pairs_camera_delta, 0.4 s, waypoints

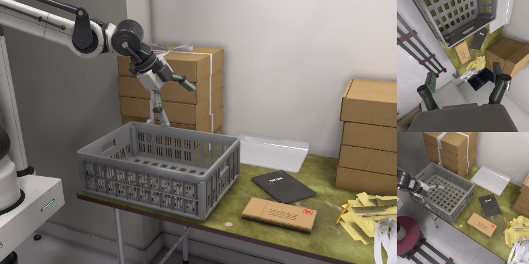R -51 -69 1154, 52 69 50, 47 -72 51, 126. Base. Camera 741, -1 -93 -36

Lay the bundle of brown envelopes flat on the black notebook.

position x=+84 y=+44 z=+19 rotation rx=-33.3 ry=-33.6 rz=-23.7 | base forward=+0 left=+0 turn_left=+0.0
